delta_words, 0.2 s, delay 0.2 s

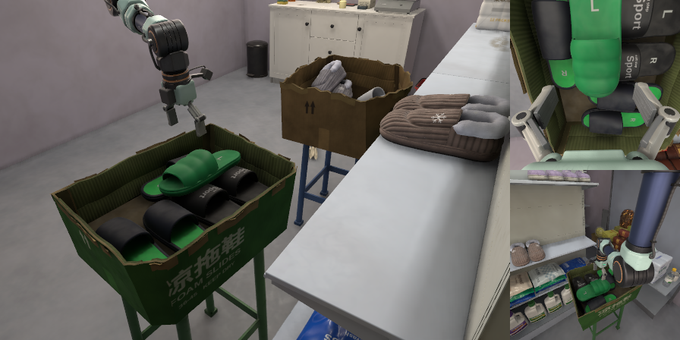R -183 406 866, 6 100 7, 77 0 -63, 96. Base. Camera 1306, -1 52 85, 100 2 0

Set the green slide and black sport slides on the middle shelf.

R right 4 down 13 away 9 tipaway 1 tipright 3 B500500500
